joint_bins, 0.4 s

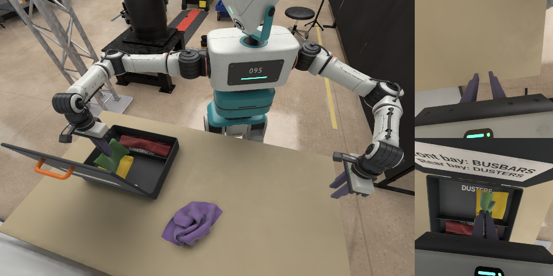R joints 89 103 -81 95 -89 98 14, 294 -607 159, 0 -1 -100, -37 -93 1, 4. L joints 79 45 -79 86 82 -93 -71, 522 269 82, 0 0 -100, -93 36 0, 30. Torso joints 395. Base. Camera 746 -230 780, -61 4 -79, 10 99 -2

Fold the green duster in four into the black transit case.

122 129 120 132 128 114 130 3 128 128 128 128 128 128 128 60 128 128 128 128
